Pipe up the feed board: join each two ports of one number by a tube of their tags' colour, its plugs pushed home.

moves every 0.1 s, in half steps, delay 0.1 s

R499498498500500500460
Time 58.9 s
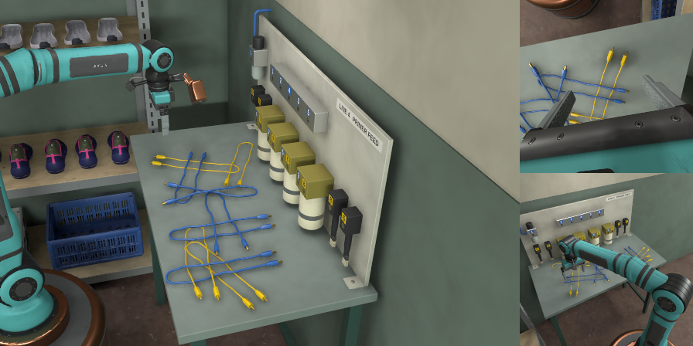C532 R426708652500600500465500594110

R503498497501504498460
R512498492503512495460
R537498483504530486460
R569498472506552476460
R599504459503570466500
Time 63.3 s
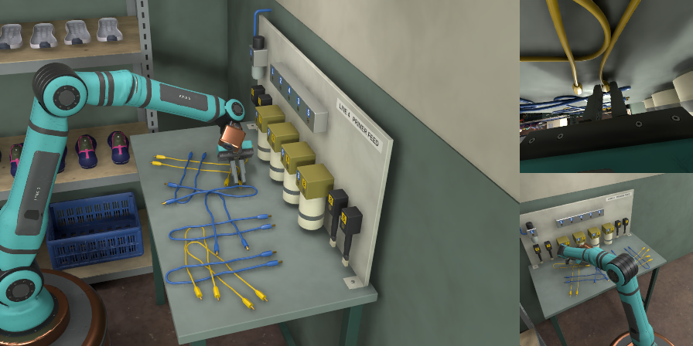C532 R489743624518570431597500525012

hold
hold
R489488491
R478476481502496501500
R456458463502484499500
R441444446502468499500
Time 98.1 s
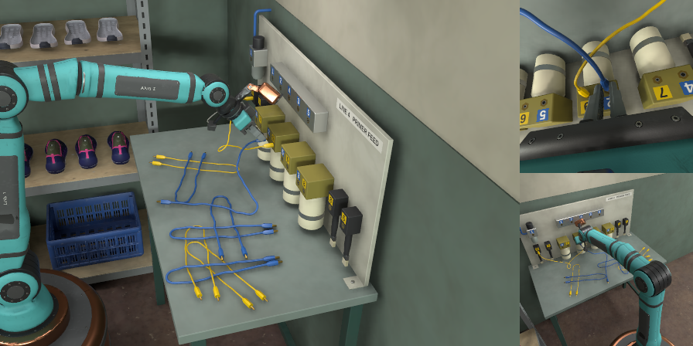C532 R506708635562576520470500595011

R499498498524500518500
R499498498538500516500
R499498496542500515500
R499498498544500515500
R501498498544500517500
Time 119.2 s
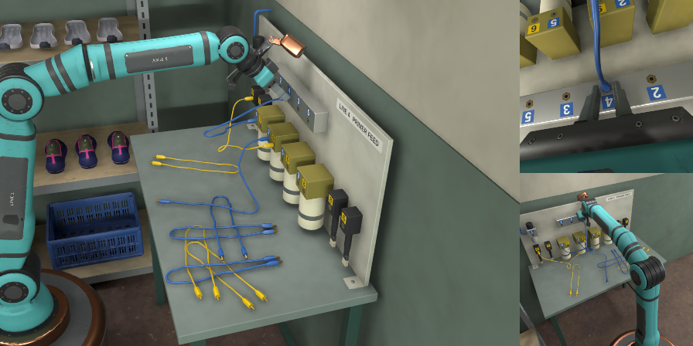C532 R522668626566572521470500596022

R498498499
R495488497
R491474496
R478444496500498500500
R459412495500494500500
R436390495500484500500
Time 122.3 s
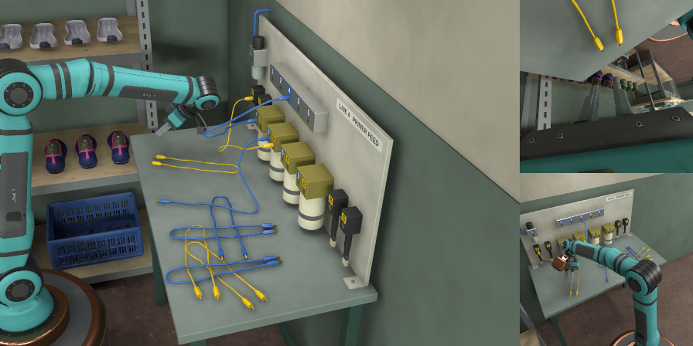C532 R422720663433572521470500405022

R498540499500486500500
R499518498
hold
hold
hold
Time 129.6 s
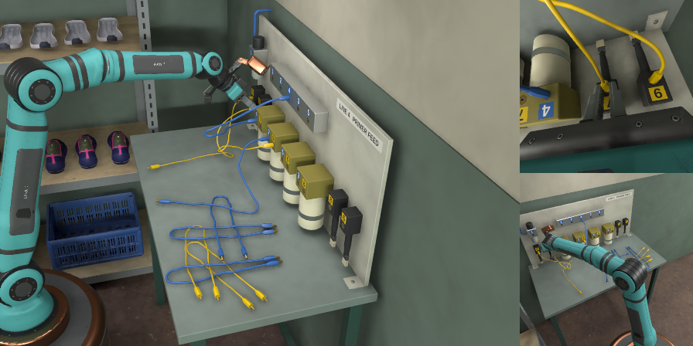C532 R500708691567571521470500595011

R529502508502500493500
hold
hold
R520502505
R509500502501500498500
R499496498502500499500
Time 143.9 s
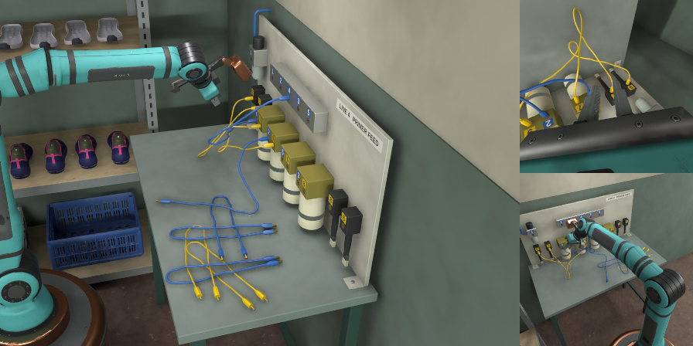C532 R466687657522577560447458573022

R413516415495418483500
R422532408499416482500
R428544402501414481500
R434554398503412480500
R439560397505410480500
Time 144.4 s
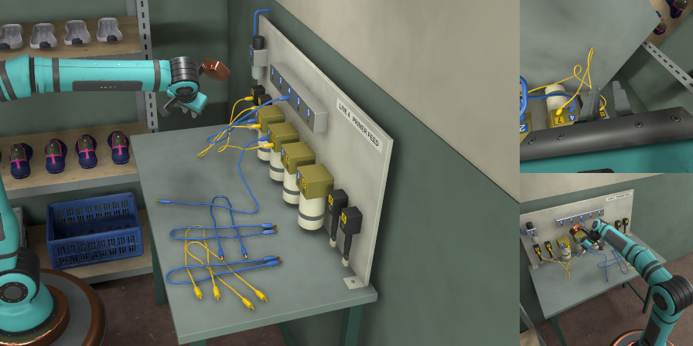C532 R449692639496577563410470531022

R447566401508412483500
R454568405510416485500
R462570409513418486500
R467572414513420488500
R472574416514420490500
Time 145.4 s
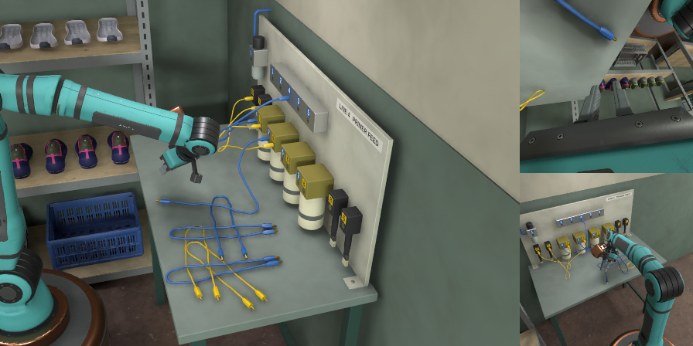C532 R435722604446573542434495425022

R496558472508454500500
R498540484506468500500
R498522492
hold
hold
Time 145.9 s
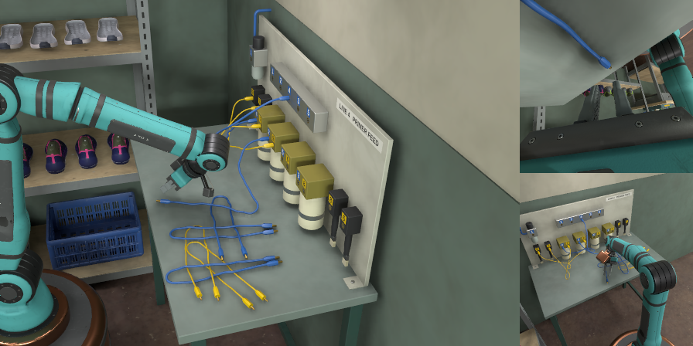C532 R434732599436571530457500410022

hold
hold
R494518502500498500503
R490536501
R487552499
R489550499
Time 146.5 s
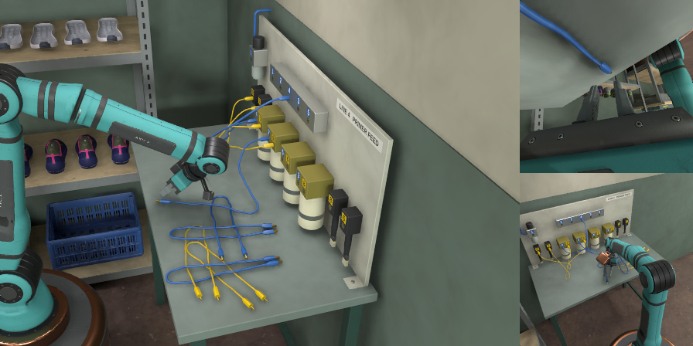C532 R434736599435570530459500409025

R494540500
R496528499
R498514501
hold
hold
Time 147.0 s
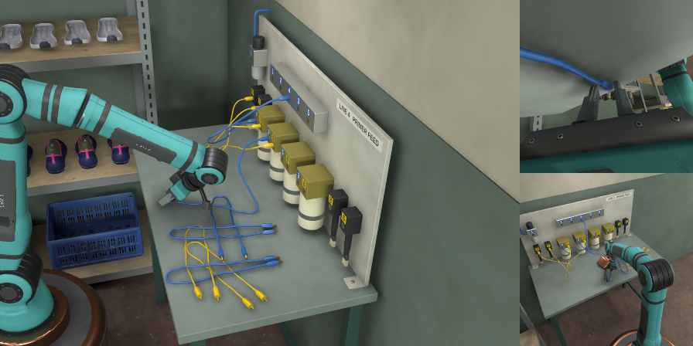C532 R433743599435570530458500409025

R498498501499500498475
hold
hold
hold
hold
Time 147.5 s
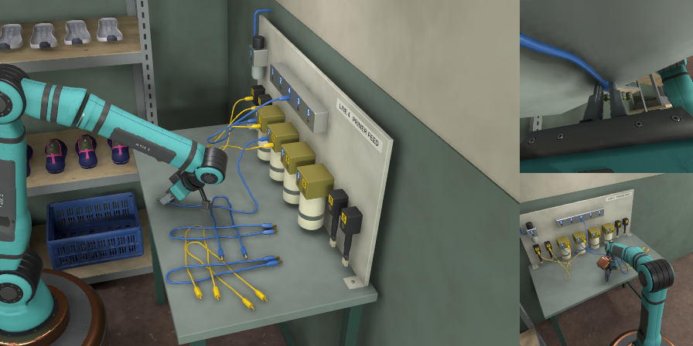C532 R433743599436571529459500409011

hold
R498482501
R499462502500504500500
R500422506500518500500
R501390510500536500500
R507366517500554500500
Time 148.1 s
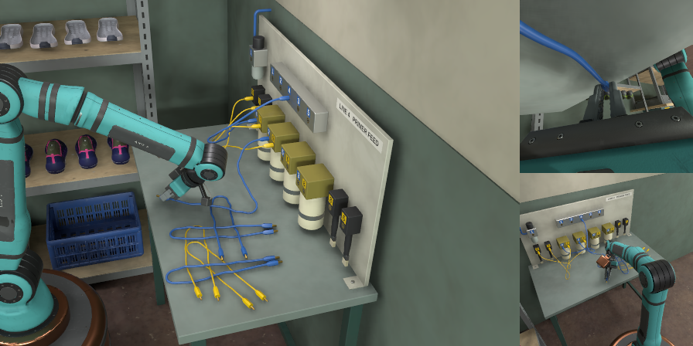C532 R433738600437571531456500410011

R511360524500564500500
R521362531500570500500
R531370535500572500500
R540378537502572499500
R546384539502572499500
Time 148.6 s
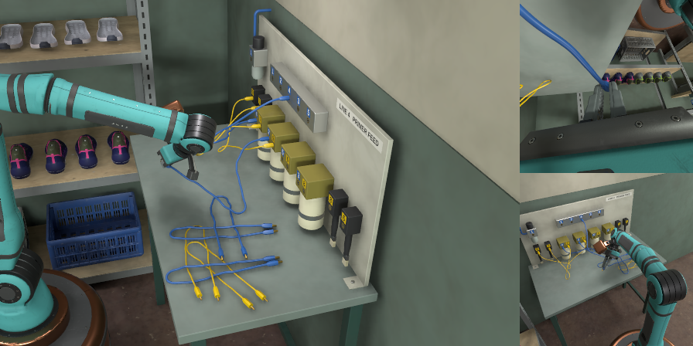C532 R436711605455571554422499437011

R553392541501572498500
R558398544501574498500
R567406545501574498500
R571412546501574498500
R580418548499572498500
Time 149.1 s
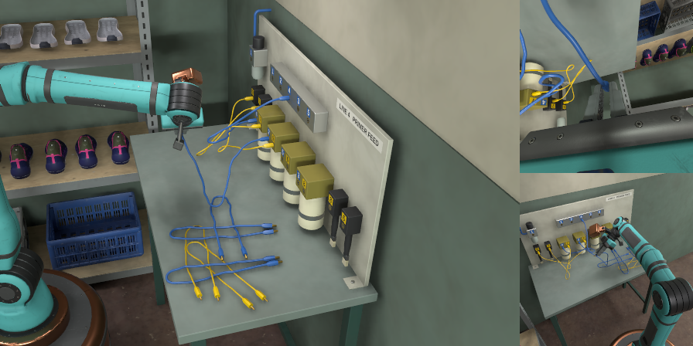C532 R447689613488571569401499484011

R585422551499574498500
R593428550499574498500
R598436551501574498500
R604444551499572498500
R609450554499572498500
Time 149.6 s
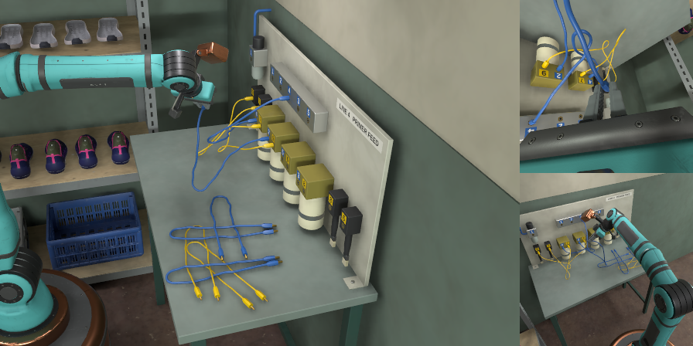C532 R465673623523572565406499535011

R616458556499574496500
R622468557499574496500
R626478556499574496500
R627490553499570498500
R618504550499564498500
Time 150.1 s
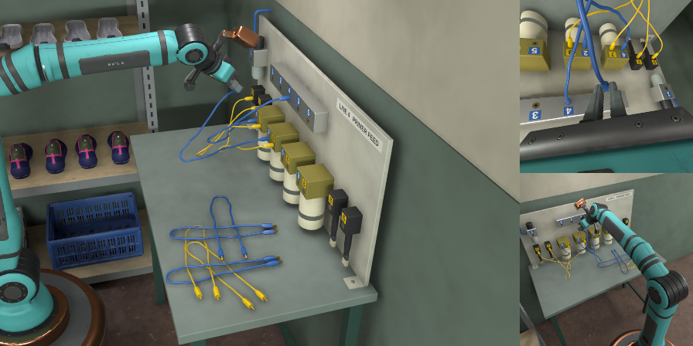C532 R489665634553572545436499577011

R601514542499554496500
R573518529499540496500
R549516517499526496500
R523508508499514498500
hold
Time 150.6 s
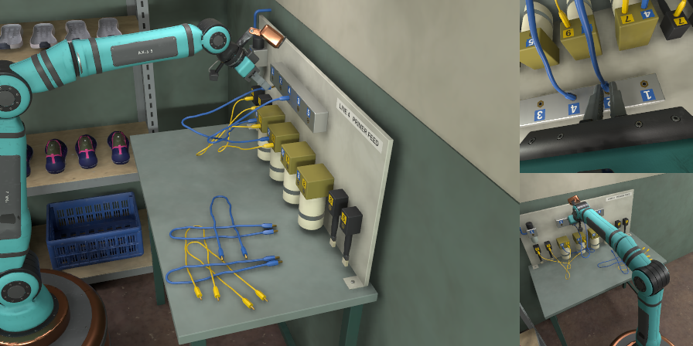C532 R509668642566572523468500595011

R502500499
hold
hold
hold
hold
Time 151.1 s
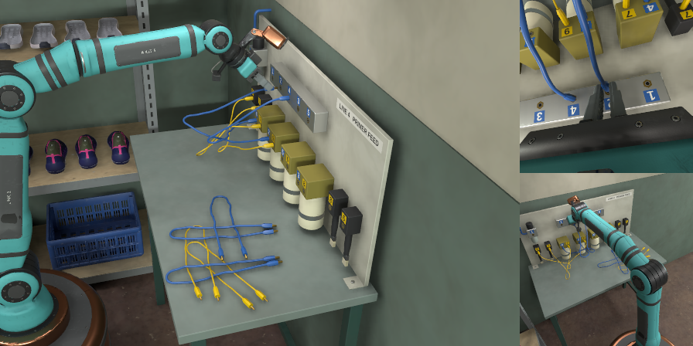C532 R511668642567572521471500596011

R504496501
R511498503499500502500
R518498505
R521500507500500500500
R523500508501500498500
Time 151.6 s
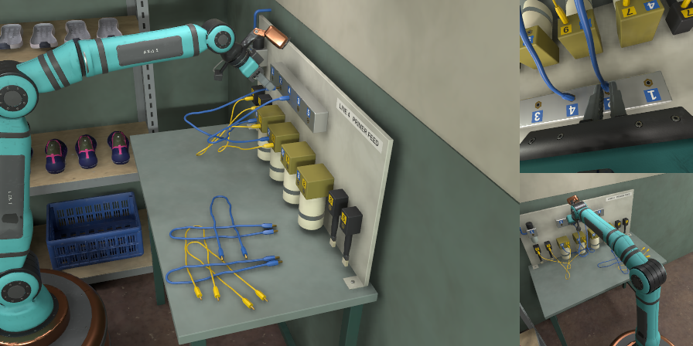C532 R512669642566572520470500596011

R527500509503500495500
R530502510502500493500
R530502510
R528504511
hold
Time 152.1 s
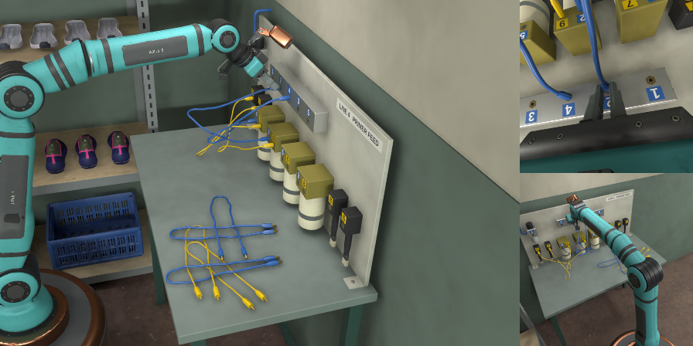C532 R515669643567572520471500596011

hold
R518502505
R507500504501500498500
R498498501500500500500
R496496499
hold
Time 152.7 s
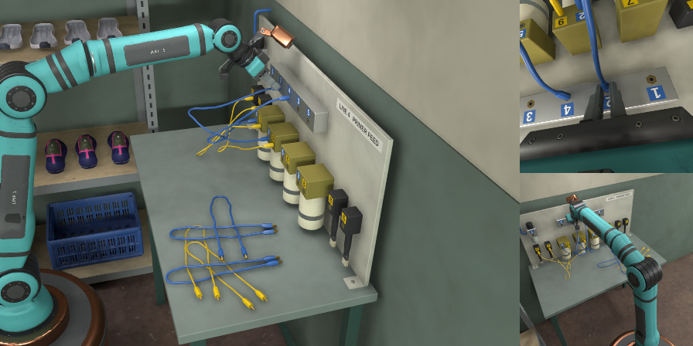C532 R516669644566572520471500596011

hold
hold
R498496501500500500511
hold
hold
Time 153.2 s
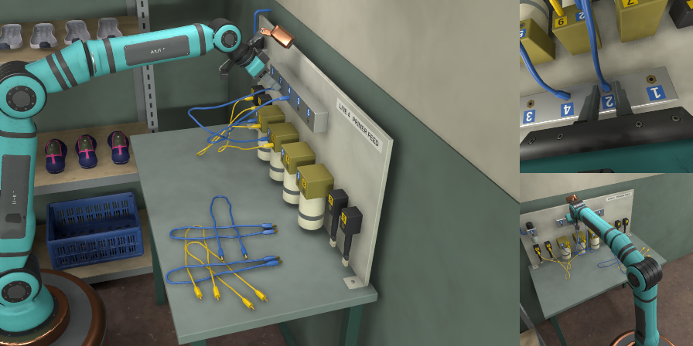C532 R516668644566572520471500596022

hold
R495488497
R491474496
R483446490
R472412481
R464394460500504500500
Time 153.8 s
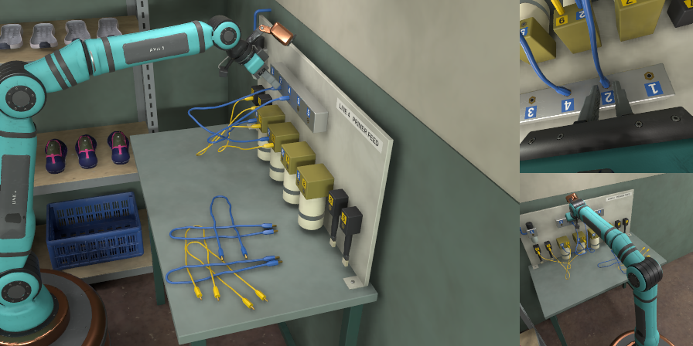C532 R515665643566572520471500596022

R457396437500514500500
R456430411501528502500
R459478385501546502500
R461524370499558502500
R465562364499566502500
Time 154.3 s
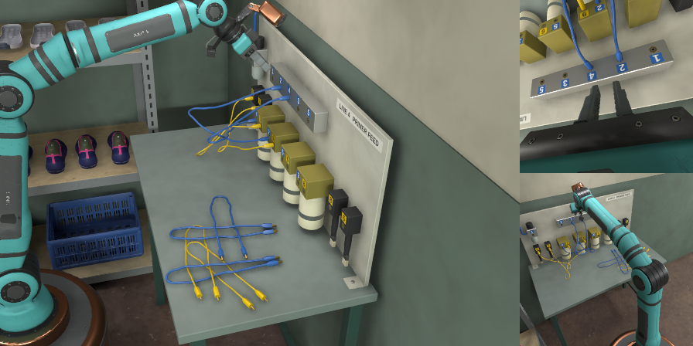C532 R507649630568573512483500599022

R468584368499566504500
R470598371499564504500
R469602376499562504500
R467606378499562502500
R467606378499560504500
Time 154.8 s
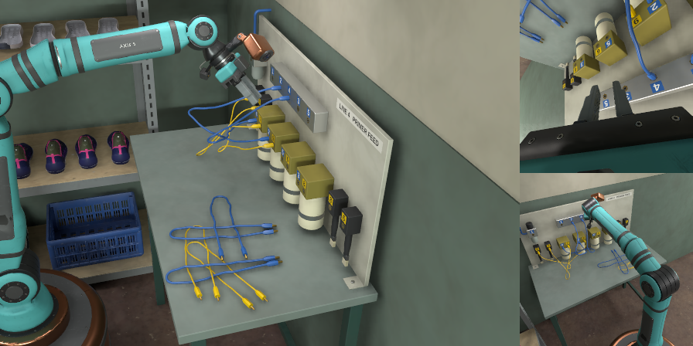C532 R501665603564575482528499596022

R466608381499560504500
R465608383501558504500
R463610386501558504500
R462610388501558502500
R460612389501558504500
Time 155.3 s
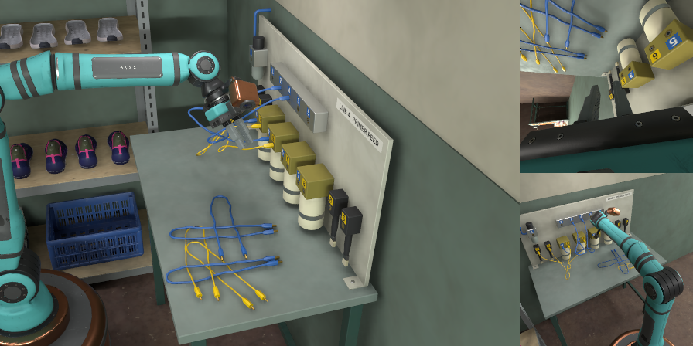C532 R494687579550576458565499576022

R460612389501556504500
R458612389501556504500
R455612392501556502500
R454612397501556502500
R455608409501548502500
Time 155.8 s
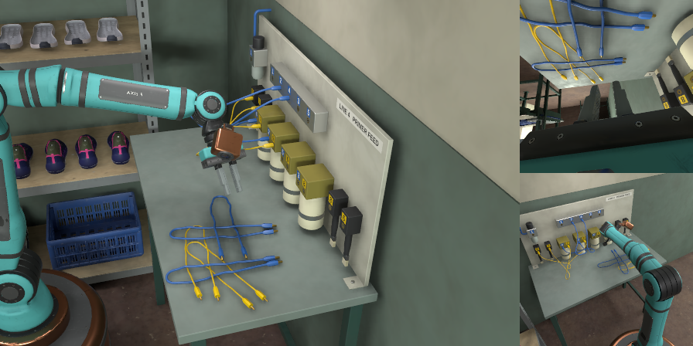C532 R486710556528578444590500544022

R464600425501538502500
R473584448501524502500
R483560469
R489534484
R495514495500502500500
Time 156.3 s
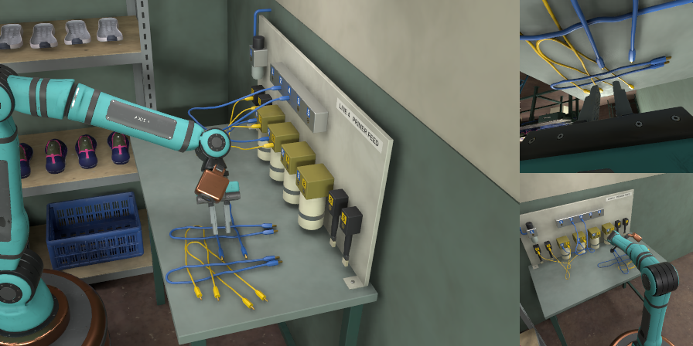C532 R479730541513578439598500520022

hold
hold
hold
R497518497
R498536494498500499500
